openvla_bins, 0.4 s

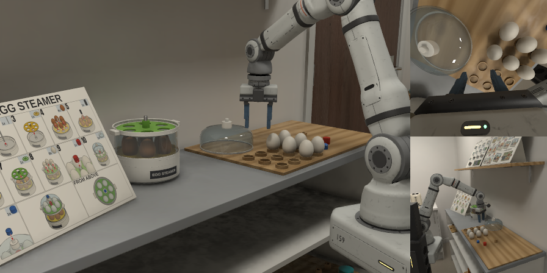R 160 -37 1734, -1 97 23, 99 3 -12, 54. Base. Camera 477, 0 -97 -24

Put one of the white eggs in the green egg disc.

163 133 150 127 111 124 126 128 128 128
